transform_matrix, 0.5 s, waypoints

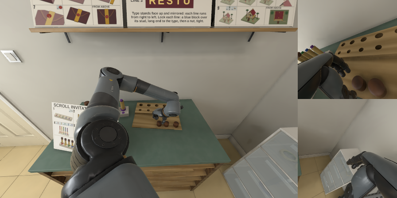R 543 -205 431, 0 0 -100, 100 0 0, 96, tips 17 -13 122, 29 106 123, 6 107 125, -18 107 121. L 465 405 77, 0 1 -100, 2 -100 -1, 47, tips 16 -15 123, 26 -78 125, 6 -78 125, -13 -40 67. Base. Head 52 37. Camera 104 68 636, 49 63 -60, 79 -62 0
right matrix: 0.001 1.000 0.000 0.543 1.000 -0.001 0.000 -0.205 0.000 0.000 -1.000 0.431; gripper: 0.096; thumb: 0.017 -0.013 0.122; index: 0.029 0.106 0.123; middle: 0.006 0.107 0.125; ring: -0.018 0.107 0.121
left matrix: 1.000 0.016 0.001 0.465 0.016 -1.000 0.009 0.405 0.001 -0.009 -1.000 0.077; gripper: 0.047; thumb: 0.016 -0.015 0.123; index: 0.026 -0.078 0.125; middle: 0.006 -0.078 0.125; ring: -0.013 -0.040 0.067
base: 0.000 0.000 0.000
head: 0.908 0.647

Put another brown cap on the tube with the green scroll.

left matrix: 1.000 0.016 0.001 0.475 0.016 -1.000 0.009 0.412 0.001 -0.009 -1.000 0.039; thumb: 0.017 -0.015 0.123; index: 0.026 -0.078 0.124
